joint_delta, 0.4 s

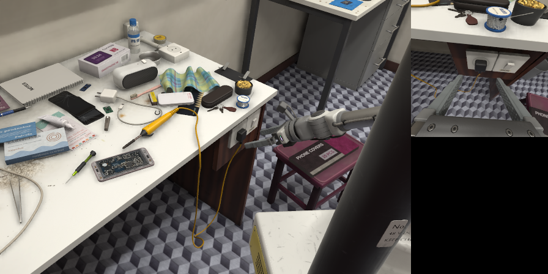R joints 48 101 51 77 -10 9 89, 638 4 678, 54 54 -65, 71 -71 0, 80. Torso joints 328. Camera -256 306 1427, 77 -12 -63, -10 -99 7

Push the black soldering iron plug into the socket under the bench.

R537480492544500498493500
